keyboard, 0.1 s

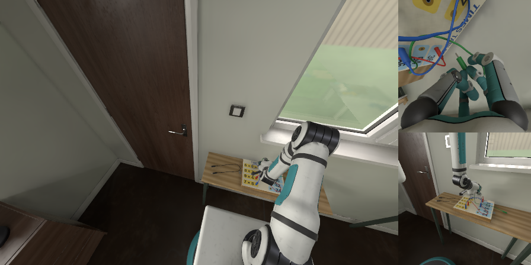R 500 882 493, 41 58 70, 36 -81 46, 16, tips 0 28 100, 23 -8 146, 8 6 144, -8 7 144, -24 -7 146. Base. Camera 1016, 0 74 67, 100 0 0

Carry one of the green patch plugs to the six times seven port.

> a1 f11 w2 q1 j1 x15
